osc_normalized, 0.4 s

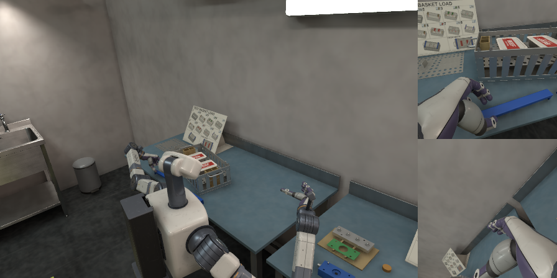R 533 -132 264, 3 100 6, 99 -3 -13, 96, tips 15 -12 123, 21 106 124, 4 106 125, -13 107 122, -28 104 102. L 197 771 52, 14 -52 -84, -96 -26 0, 32, tips 15 -24 125, 23 -71 125, 6 -70 125, -10 -40 66, -21 -39 59. Base. Camera -250 -949 1013, 40 82 -41, 88 -47 -9

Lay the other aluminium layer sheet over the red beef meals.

[0.000, 0.000, 0.000, 0.000, 0.000, 0.000, -1.00, 0.000, 0.000, 0.000, 0.000, 0.000, 0.000, 0.000, 0.000, 0.000, 0.000, 0.000, 0.000, 0.000, 0.000, 0.000, 0.000, -0.001, -0.123, 0.000, 0.000, 0.000, 0.30, 0.000, 0.000, 0.000, 0.000, 0.000, 0.000, 0.000, 0.000, 0.000, 0.000, 0.000, 0.000, 0.000, 0.000, 0.000, 0.000, 0.000, 0.000]
